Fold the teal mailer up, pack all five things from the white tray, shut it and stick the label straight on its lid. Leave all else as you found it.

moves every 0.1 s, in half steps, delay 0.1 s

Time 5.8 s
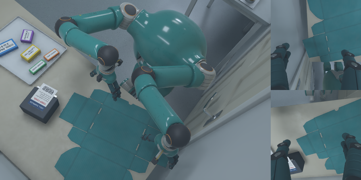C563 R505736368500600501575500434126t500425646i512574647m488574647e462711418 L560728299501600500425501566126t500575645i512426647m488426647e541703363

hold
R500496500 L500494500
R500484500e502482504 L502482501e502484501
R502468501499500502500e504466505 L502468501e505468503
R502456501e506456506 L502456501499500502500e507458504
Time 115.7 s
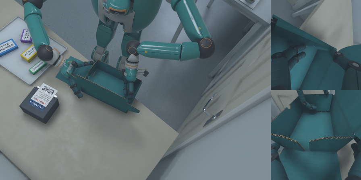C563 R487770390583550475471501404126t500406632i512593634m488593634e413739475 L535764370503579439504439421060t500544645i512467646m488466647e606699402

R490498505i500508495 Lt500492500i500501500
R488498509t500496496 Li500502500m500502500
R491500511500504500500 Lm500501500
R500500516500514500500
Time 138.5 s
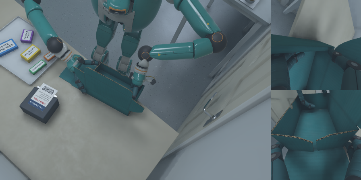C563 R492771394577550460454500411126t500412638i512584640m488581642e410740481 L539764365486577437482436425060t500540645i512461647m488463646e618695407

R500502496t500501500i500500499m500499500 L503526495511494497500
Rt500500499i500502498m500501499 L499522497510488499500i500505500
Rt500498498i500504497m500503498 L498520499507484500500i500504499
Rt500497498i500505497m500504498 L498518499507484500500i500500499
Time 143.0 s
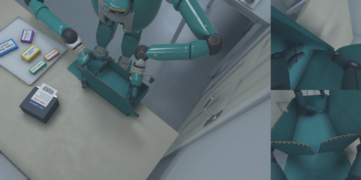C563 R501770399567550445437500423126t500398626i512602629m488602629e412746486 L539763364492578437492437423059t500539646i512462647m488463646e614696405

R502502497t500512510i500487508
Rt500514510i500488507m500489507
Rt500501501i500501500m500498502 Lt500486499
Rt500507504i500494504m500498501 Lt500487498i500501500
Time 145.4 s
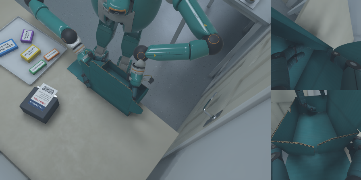C563 R501770399568549445437500423126t500415638i512585639m488583640e412746486 L538762363494579439493439421054t500534645i512463647m488463646e613695405

L500494493505498499500t500495499
Ri500489505m500482507 L501494491503506499500t500502501
L504498493500514500500t500506501
L508502495500518500500t500509502
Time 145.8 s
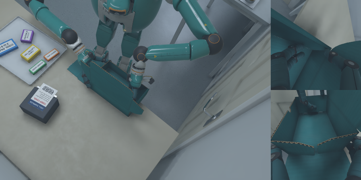C563 R501770398567549445437500423126t500414638i512584639m488582640e412746486 L539761362493580441491441420049t500529644i512463647m488463646e615694406

L506502494500518500500t500508501
L507502493497516501500
L508504495497516501500
Rt500515507i500490505m500481507 L508504495500518500500
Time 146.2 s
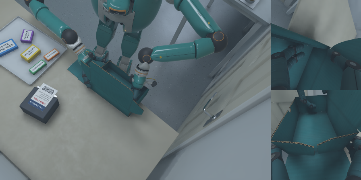C563 R501770398567549445437500423126t500414638i512584639m488582640e412746486 L540761361485580441481440423058t500538646i512462647m488463646e619693408

L506502494500518500500
hold
L502502497
R500510500502500501500i500490504m500480507
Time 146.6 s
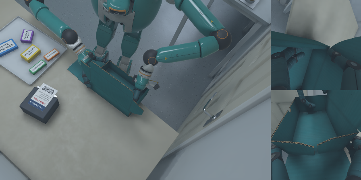C563 R501770398567549445437500423126t500414638i512584639m488582640e412746486 L540761360480580443474440425059t500538646i512462647m488463646e622692410

hold
hold
L504502498i500503500
Ri500491504m500479507 L507504497
L507504497
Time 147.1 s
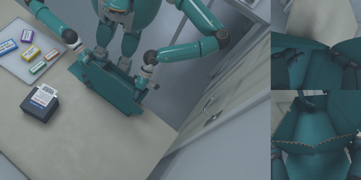C563 R501770398567550445437500423126t500414638i512584639m488582640e412746485 L541761360480580443474440425058t500538646i512462647m488463646e622692410

L507504497i500502499
Rt500514507m500478508 L505504499500502500500
L505506499
R499510502 L504510498499502497500
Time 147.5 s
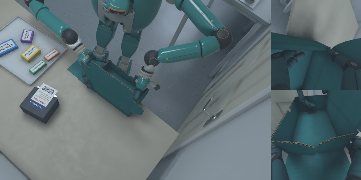C563 R502770398567550445437500423126t500414638i512584639m488582641e412746485 L541762360479580443474439425058t500538646i512464646m488463646e623692410

L504510498499502497500
L505512496
L505512496500502500500i500499501
Rt500514506i500493503m500477507
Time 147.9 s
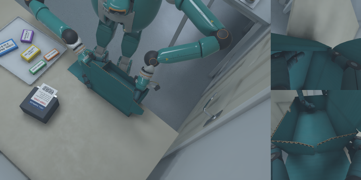C563 R501770398567550445437500423126t500414638i512584639m488582641e412746485 L541763360478579443473439425058t500539646i512465645m488463646e623692410

Li500498502
Lt500499500
Li500498501
L505510496t500498500i500498501
L505512496502500497500
L507514497504502498500i500497501
L508516495505502499500
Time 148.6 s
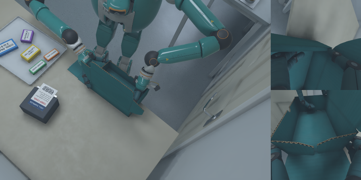C563 R501770398567550445436500423126t500414637i512583639m488581641e412746485 L541763360478580443472439426059t500539646i512463647m488463646e623692411

L508520495507502497500i500497500
L508522495506502494500t500497500
L508524495t500496500
L508522495507500497500
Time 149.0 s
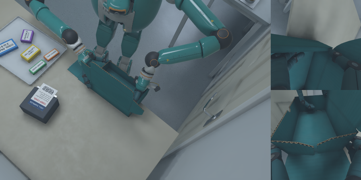C563 R501770398567550445436500423126t500414638i512583639m488581641e412746485 L541763360477580445471440425060t500541645i512463647m488463646e623692410

Lt500495500
hold
Rm500476508 Lt500494500
Lt500494501
Lt500493501
hold
L508524495
L508528495t500493501
L506530494508496495500t500493501i500498500
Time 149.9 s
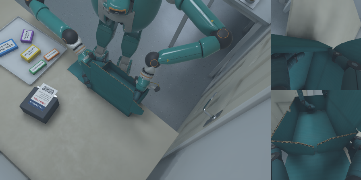C563 R501770398567550445436500423126t500414638i512584639m488581641e412746485 L541763360477580445471440425060t500540645i512462647m488463646e623692411

L506530494508496495500t500492501
L506532494
hold
Li500499500
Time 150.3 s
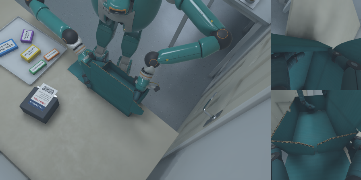C563 R502770398567550445436500423126t500414638i512584639m488582641e412746485 L541763360477580444472439426060t500539646i512461647m488463646e623693410

Lt500492500
Li500499500
Lt500491500i500500501
Rt500509505i500495503m500482507
Rt500503502i500498501m500494503 L506530494510502495500i500501500
R498508499t500501500i500499500m500499500
Rt500501500i500499500m500499500 L506530494509502496500
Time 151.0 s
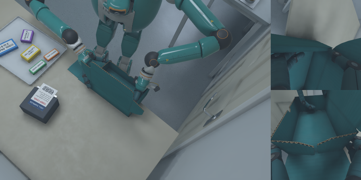C563 R502770398567550445436500423126t500413637i512585639m488582641e412746485 L541763360477580444471440426060t500539645i512461647m488463646e623693410

R498504496 Li500502500
R499502495 L505530496t500491501
R499500495t500497499i500504498m500502499
R499500495t500501501i500501500m500499501 Li500502500
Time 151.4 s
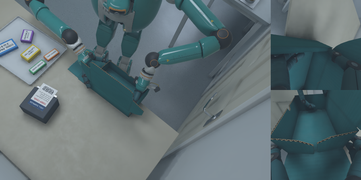C563 R501770398567550445436500423126t500413636i512585638m488583640e412746485 L541763360476580444471439426060t500540646i512462647m488463646e623693410

Rt500506504i500498502m500496503 Lt500489500i500502500
Rt500506503m500496502
Rt500498499i500503499m500507496
Rt500495497i500507496m500510493
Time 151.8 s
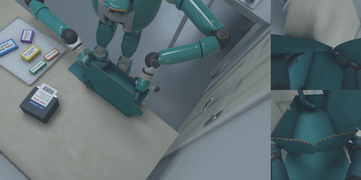C563 R501770398567550445437500423126t500413637i512585639m488582641e412746485 L541763360476580444471440426060t500540646i512462646m488463646e623692410

R503502495t500494497i500507496m500511493 Lt500488499
Rt500496497i500504497m500505496
R505502496t500498498i500501499m500501499 L504530500509498496500t500487499
Rt500499499 L504530500509496496500i500502500
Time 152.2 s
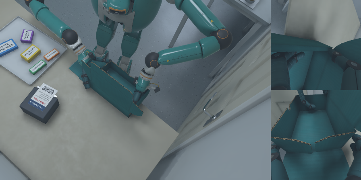C563 R501770398567550445437500423126t500406633i512591635m488592635e412746485 L541763359476580444471439426060t500540646i512462647m488463646e623693410

L502530501509494496500
R501502498t500502501 L503530502509494496500
Rt500502502 L504530500510496495500i500499500
hold
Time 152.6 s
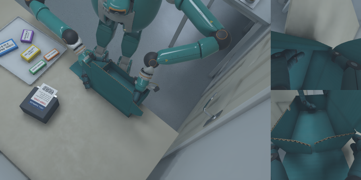C563 R502770398567550445437500423126t500407633i512591635m488591635e413746485 L541763359478579443473439425058t500539646i512464647m488463646e622693410

R500502496t500501501 Lt500487499
hold
hold
hold
hold
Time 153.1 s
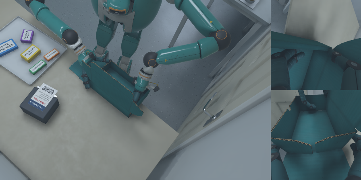C563 R502770398567550445437500423126t500408634i512591635m488591635e413746485 L541763359479580443473439425058t500539645i512463647m488463646e622693410

hold
Rt500501501
R500502496
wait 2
L503526502509494496500
Rt500502500 L501522503508492498500
L499518502508492498500
L501514503508492498500
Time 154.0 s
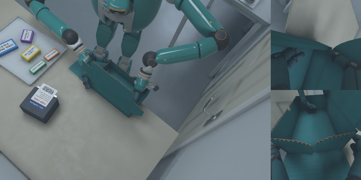C563 R502770398567550445437500423126t500408634i512591635m488591635e412746484 L540763359481579442476439424057t500538645i512463647m488463646e621693409

L501510503505492499500
R501502498t500500501 L500506504504492498500
L498504503504492498500t500491499
L498500503504492500500t500493499
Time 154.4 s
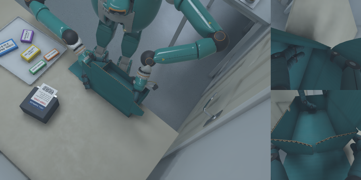C563 R502770397567550445437500423126t500409634i512591635m488591635e413746484 L540762359484580442479439423053t500533646i512463647m488463646e619693408

Rt500499500 L498502503t500496499
Lt500499500
Lt500501500
Lt500502500
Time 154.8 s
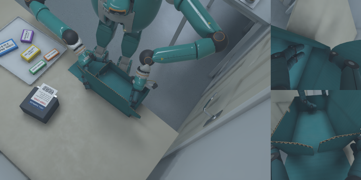C563 R502770397567550445437500423126t500407634i512591635m488591635e413746484 L540762360486580442482440422051t500531645i512463647m488463646e618693408

L499504502500500500500t500503500
Rt500502501 L500504500t500504500
Rt500503502m500498502 Lt500505500
Rm500496504 L502504501501502498500
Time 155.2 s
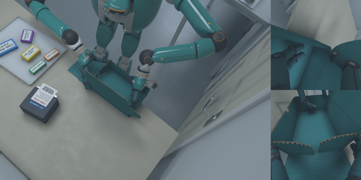C563 R502770397567550445437500423126t500407634i512592635m488591635e413746484 L540762360486580442482440422054t500534645i512463647m488463646e618693408

Rt500502501 L504504500501506498500t500503500
R502504501t500503502i500498501m500499500 L504504500500506500500
Rt500512507i500490506m500492504 L506508501502506501500
R502502501t500520510i500484508m500486506
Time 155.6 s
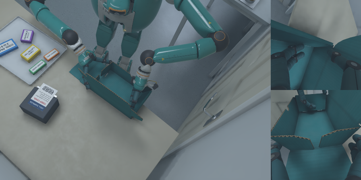C563 R502770397567550445437500423126t500410636i512591635m488588638e413746484 L540762360484580443479441422058t500538645i512463647m488463646e620693409

Rt500501501i500497503m500499501e498494496 L503504499500502500500
Ri500502500
hold
L500504500i500499500
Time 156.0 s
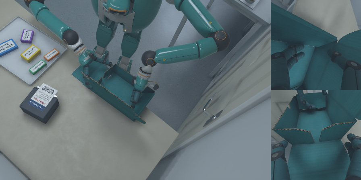C563 R502770397567550445437500423126t500415639i512585640m488584640e412746484 L541763360483581443478441423058t500538645i512463647m488463646e620693409

L500506500
L501508498
L501510498
L501510498
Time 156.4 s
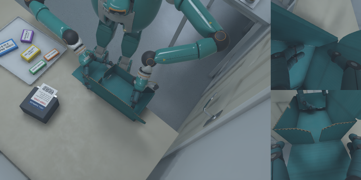C563 R502770397567550445437500423126t500413638i512586639m488586639e412746484 L541764360483581443478441423058t500538645i512463646m488463646e620694409

L500508500
L500508500
L501508498
L501506498
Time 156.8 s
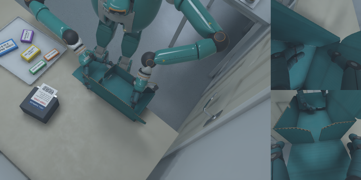C563 R502770397567550445437500423126t500413638i512586639m488586639e412746484 L541765360483581443478441423058t500538645i512463646m488463646e620694409

hold
L498502499
hold
hold
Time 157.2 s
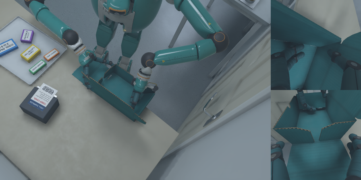C563 R502770397567550445437500423126t500413638i512586639m488586639e412746484 L541766360483581443478441423058t500538645i512463646m488463646e620695408

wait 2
Li500499501
R501500503
hold
R499500502
hold
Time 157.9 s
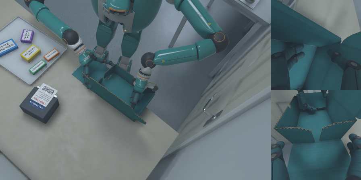C563 R502770398567550445437500423126t500413638i512586639m488586639e412746484 L541766360483581443478441423058t500538645i512462647m488463646e620695408

hold
Rt500494495i500506495m500507495 L507484497500488500500
Rt500485487i500516489m500516489 L509470494500476500500
Rm500516490 L507474493500474500500i500500499
Rm500511493 L505486491501474498500i500501499
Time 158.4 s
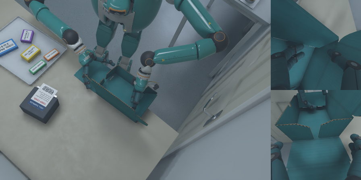C563 R502770398567550445437500423126t500405631i512595633m488595633e412746484 L542762359489581442487441421058t500538645i512462647m488463646e618693407

L505494489501470498500
R501500498 L503496488500466500500
R506500494 L503498488500466500500
R511500490 L502498489501470498500
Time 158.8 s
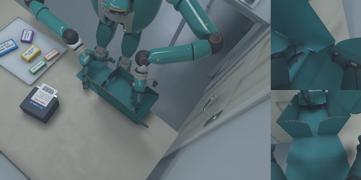C563 R502770398567550445437500423126t500399626i512601630m488602629e413746484 L544760356504581441506441419058t500538645i512462646m488463646e612695404

R513500487 L500502493501478498500
R514500485 L499504495498486499500
R513500487500498500500 L499510497498492499500e489500495
R513500487 L498514499500494500500
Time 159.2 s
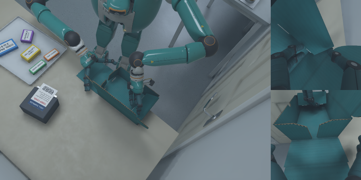C563 R505770395567550446437500422126t500399626i512601630m488602629e415746481 L544761355513581442517441421058t500538645i512463646m488463646e607696402

R511500486 L498514499
R512500488 L500512500
R507500493 L500510500
L500512500
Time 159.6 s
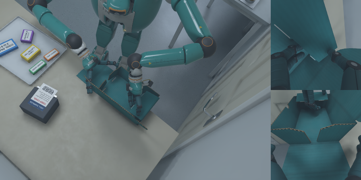C563 R508770392568550446437500422126t500399626i512601630m488602629e417746478 L544763355514581442519441422058t500538645i512463646m488463646e606697402

hold
hold
R501500498
hold
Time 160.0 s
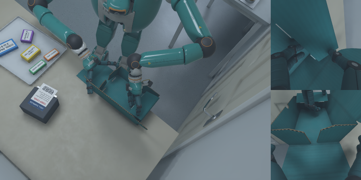C563 R508770392568550446437500422126t500399626i512601630m488602629e417746478 L543764355514580442519440422060t500540645i512463646m488463646e606697402

hold
L501506498t500498501
Lt500497501
hold
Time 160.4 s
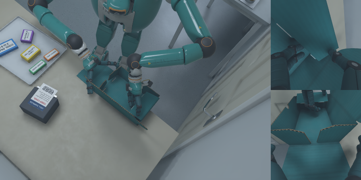C563 R508770392568550446437500422126t500399626i512601630m488602629e418746478 L543764355514580442518440422060t500540646i512463646m488463646e606697402

hold
R499500497 L499512497498494499500t500496500
L498518496494490499500
L498522496494490499500
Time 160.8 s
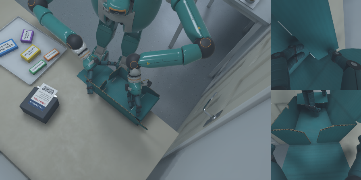C563 R508770392568550446437500422126t500399626i512601630m488602629e418746478 L543765354517578440521437425060t500540646i512463646m488463646e604699401

L500524496497490498500
L500524496t500495499
R501500498 L502522497503496499500t500494499
L503516499
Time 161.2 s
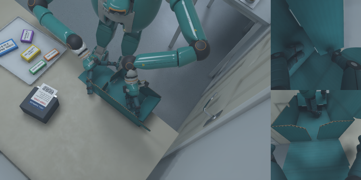C563 R508770392568550446437501422126t500399626i512601630m488602629e418746478 L543768354521576439524435428058t500538645i512463646m488463646e601702400

L502512501
hold
Lt500498500m500499501
L501508498i500498501m500498501
L501508498500500500500
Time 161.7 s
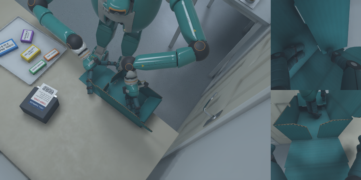C563 R508770392568550446437500422126t500399626i512601630m488602629e418746478 L543769354521576439524435428056t500537645i512464646m488464646e601702400

Li500497501m500497501
Lt500499501
R502500497 Li500496501m500496501
R511500490 L501510498
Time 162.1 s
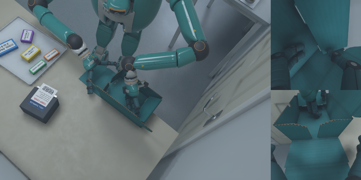C563 R508770392568550446437500422126t500399626i512601630m488602629e418746478 L543769354521576439524435428055t500537646i512465646m488465647e601702400

R521500485 L501512498t500500499i500495501m500495501
R528500482 L501514498t500501500
R526502481500502500500 L502516497i500494501m500494501
R521500485 Li500493501m500493500
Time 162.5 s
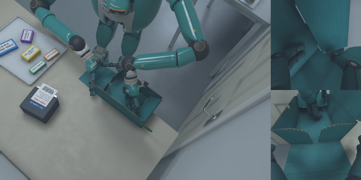C563 R513770389568550446437500422126t500399626i512601630m488602629e423747474 L543769354521576439524435428055t500538646i512465646m488465647e601702400

R514500488 Lm500492500
R513500487 L502514497i500492501
R510502487 Li500491501m500491501
R507500493 Lt500501500i500490501m500490501
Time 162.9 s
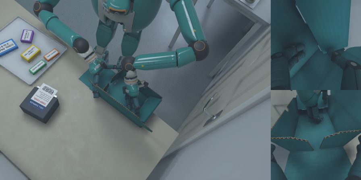C563 R516770387567550445437500423126t500399626i512601630m488602629e425748472 L543769354521576439524435428055t500538646i512466646m488465646e601702400

R502500497
Li500489501m500489501
hold
Li500488501
Lm500488501
Li500488501
R499502497 Li500487501m500488501
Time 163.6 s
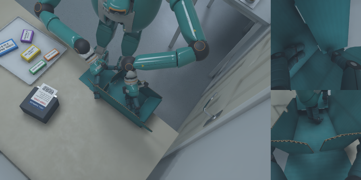C563 R517770386567550445437500423126t500399626i512601630m488602629e426748472 L543769354521576439524435428056t500538646i512464646m488464646e601702400

Lt500502500m500487501
Lt500502499m500487500
Li500487500
Lm500487500
R499500497 Lt500501500i500487500
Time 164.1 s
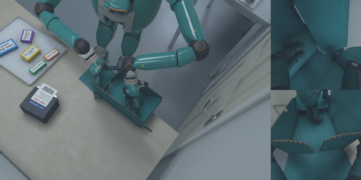C563 R517770386567550445437500423126t500399626i512601630m488602629e426748472 L543769354521576439524435428059t500539645i512463646m488463646e601702400

Rt500503503i500496502m500496502 Li500487501m500487501
Rt500511510i500487508m500487508 Li500487501
R502500497t500512510i500487508m500487508 Lt500500501m500487501
Rt500512510i500501500m500487509 Li500487501
R505500496t500503502i500498502m500501500 Lm500487501
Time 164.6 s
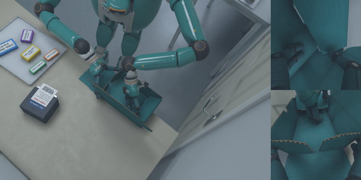C563 R516770386567550445437500423126t500406633i512595633m488590637e426748472 L543769353521576439524435428059t500539645i512463646m488463646e601702400

R504502493t500509505i500491505m500497501
Rt500516508i500481510m500490504 Li500487501
R504500493t500520510i500479511m500486506 Lm500487501
R506502494t500519509i500479510m500486506 Lt500499500
